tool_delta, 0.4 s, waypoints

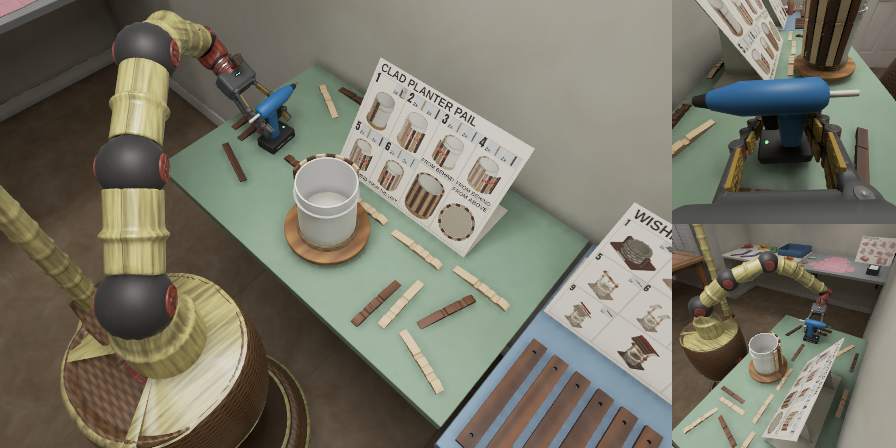R -162 921 941, 68 50 -54, -62 0 -78, 63. Base. Camera 1001, 0 83 55, 100 0 0

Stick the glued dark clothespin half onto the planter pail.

R501500501500500500517 B500500500
